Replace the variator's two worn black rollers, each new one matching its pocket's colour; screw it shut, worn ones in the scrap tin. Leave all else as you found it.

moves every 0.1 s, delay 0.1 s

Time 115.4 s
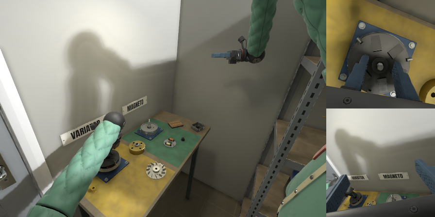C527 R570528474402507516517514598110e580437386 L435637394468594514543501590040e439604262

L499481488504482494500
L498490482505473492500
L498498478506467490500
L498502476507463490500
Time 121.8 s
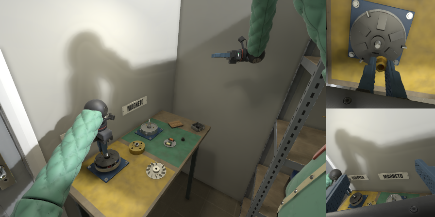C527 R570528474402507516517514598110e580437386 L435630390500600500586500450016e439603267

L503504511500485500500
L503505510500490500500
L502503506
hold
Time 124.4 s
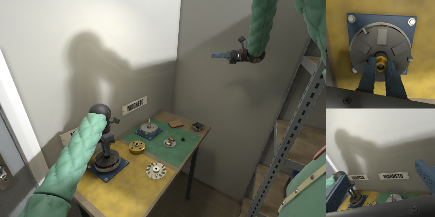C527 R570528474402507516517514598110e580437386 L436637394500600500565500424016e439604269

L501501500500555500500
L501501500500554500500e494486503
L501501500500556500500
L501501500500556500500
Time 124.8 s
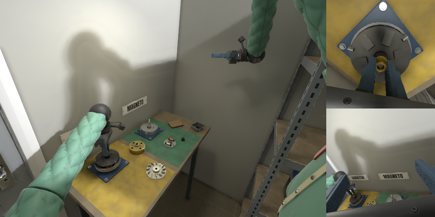C527 R570528474402507516517514598110e580437386 L436637394500600500482500402016e435595268

L501501500500555500500
L501501500500555500500e496488504
L501501500500554500500
L501501500500556500500
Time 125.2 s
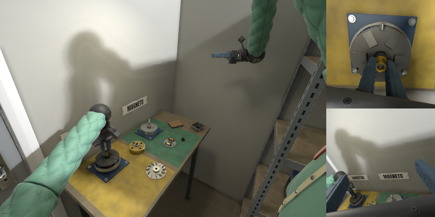C527 R570528474402507516517514598110e580437386 L436637394500600500418500443016e433590268

L502501500500556500500
L502501500500555500500e497489505
L502501500500556500500
L502500500500556500500
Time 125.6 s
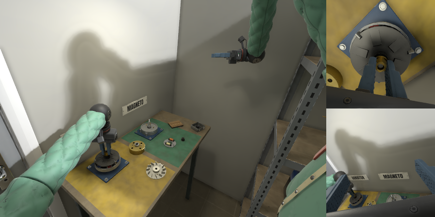C527 R570528474402507516517514598110e580437386 L436637394500600500400500508016e432586268

L502500500500556500500
L502500500500556500500
L502500500500556500500e498491506
L502500500500555500500
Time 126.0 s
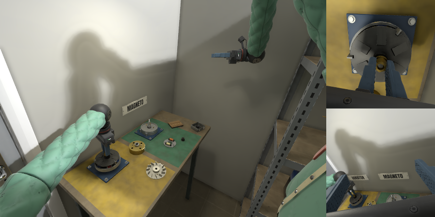C527 R570528474402507516517514598110e580437386 L436637394500600500436500577016e431582267

L502500500500556500500
L502500500500555500500
L502500500500556500500e499492506
L502500500500555500500
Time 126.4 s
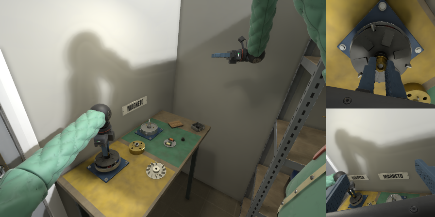C527 R570528474402507516517514598110e580437386 L436637394500600500510500600016e430578267

L502500500500555500500
L502500500500555500500
L502500500500555500500e499494506
L502500499500551500500
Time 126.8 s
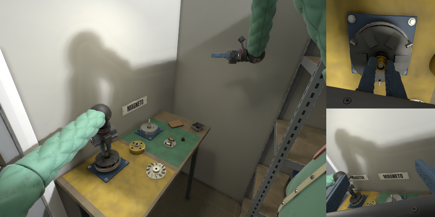C527 R570528474402507516517514598110e580437386 L436637394500600500583500555016e429574268

L502500499500543500500
L501500499500528500500
hold
hold
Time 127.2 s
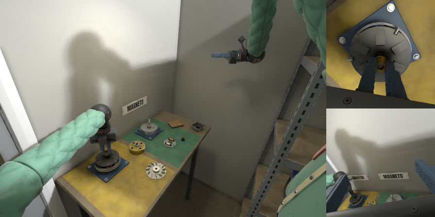C527 R570528474402507516517514598110e580437386 L436637394500600500598500518016e428572267

hold
L502500500500500500510
L502500500500500500509
hold
L501499499
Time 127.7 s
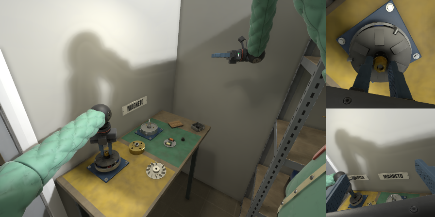C527 R570528474402507516517514598110e580437386 L436637394500600500598500518025e428572268

L501498499500490500500
L501498499500473500500
L502498500500457500500e502505506
L502498500500448500500
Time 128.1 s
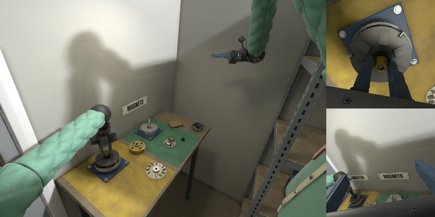C527 R570528474402507516517514598110e580437386 L436638394500600500591500542025e429573267

L501497500500444500500
L501499500499442500500
L501499500499443500500
L502498500500443500500e503509506
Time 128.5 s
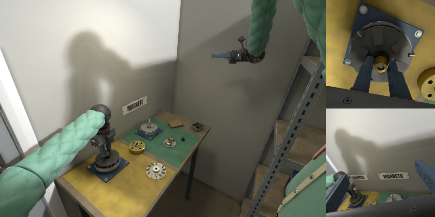C527 R570528474402507516517514598110e580437386 L436637394500600500533500594025e429576267

L502498500500442501500
L502498500500441501500
L502499500500441500500
L501498500500443500500e504511506
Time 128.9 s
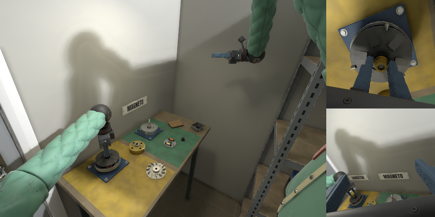C527 R570528474402507516517514598110e580437386 L436637394500600500443500582025e431581267

L501499500500443500500
L501498500500442500500
L502499500500442500500
L502498500500442500500e504511507
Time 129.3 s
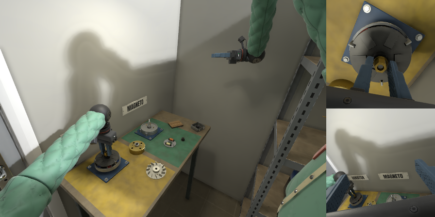C527 R570528474402507516517514598110e580437386 L436637394500600500403500524025e431584267

L502498500500441500500
L501498500499443500500
L501499500499442500500
L501498500500442500500e506513507
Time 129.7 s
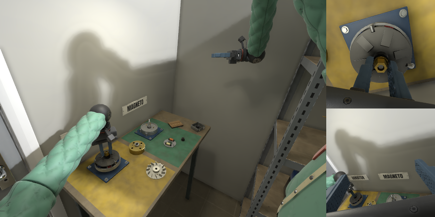C527 R570528474402507516517514598110e580437386 L436637394500600500417500444025e433589267

L502499499500442500500
L501498500500441501500
L502498500500442501500
L502498500500442500500e507515507
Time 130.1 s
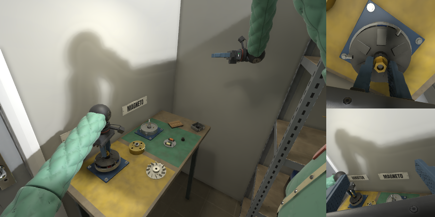C527 R570528474402507516517514598110e580437386 L436637394500600500485500401025e435595268

L502499500500444500500
L501498500500450500500
L501498500500463500500
L501499500500482500500
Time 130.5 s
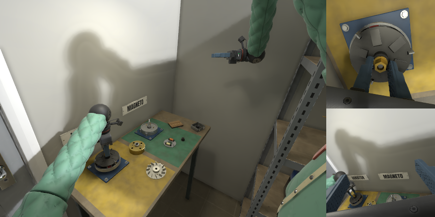C527 R570528474402507516517514598110e580437386 L436637394501600500557500418025e438601269

L502498500500495501500
hold
L501498500
L501499500500500500475
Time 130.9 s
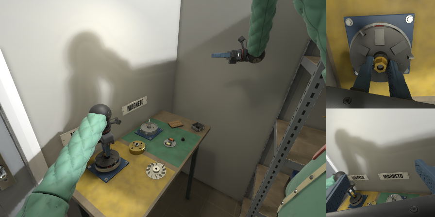C527 R570528474402507516517514598110e580437386 L436637394500600500565500424025e439602269

hold
hold
hold
L501498500500510500500
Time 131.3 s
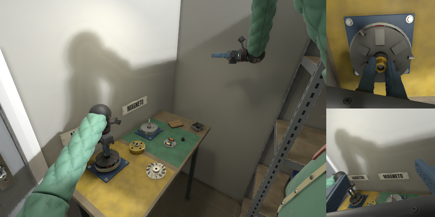C527 R570528474402507516517514598110e580437386 L436637394500600500565500424016e439602269

L501498500500526500500e497491504
L501498500500540500500
L501498500500549500500
L501498500500552500500
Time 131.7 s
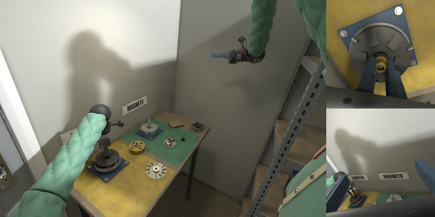C527 R570528474402507516517514598110e580437386 L436637394500600500530500404016e437599268

L501498500500554500500e494486504
L501498500500555500500
L501498500500553500500
L501498500500553500500
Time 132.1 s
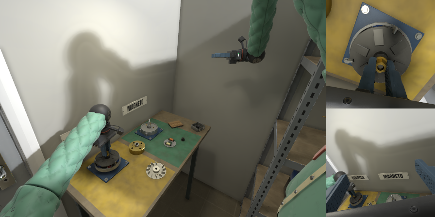C527 R570528474402507516517514598110e580437386 L436637394500600500454500411016e435594268

L501498500500554500500e496487505
L501498500500554500500
L501498500500554500500
L501498500500554500500
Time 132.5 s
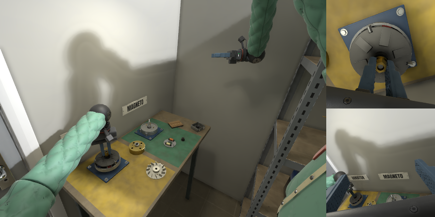C527 R570528474402507516517514598110e580437386 L436637394500600500405500469016e433588267

L501498500500553500500e498491505
L502498500501553500500
L502498500500554500500
L502498500500554500500e498491506
